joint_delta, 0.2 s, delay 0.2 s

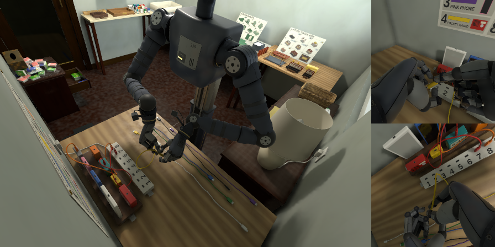R joints 34 8 -64 103 29 -79 136, 420 149 191, -7 84 -53, 52 -43 -74, 0, tips 15 36 124, 16 52 126, 6 45 63, -11 42 56, -22 42 51. L joints 1 46 -56 128 -34 -72 133, 416 164 169, 55 -41 -72, -69 -71 -12, 13, tips 17 -27 106, 17 -67 108, 7 -44 74, -10 -41 63, -22 -40 58. Torso joints 885. Base. Camera 708 497 856, -56 -42 -72, -69 71 12

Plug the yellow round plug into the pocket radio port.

R527515498495505504452500t501511497i502488496m500500500r500500500l500500500 L477556519493508545534500t500500500i500500500m500500500r500501502l500500500 B500500500
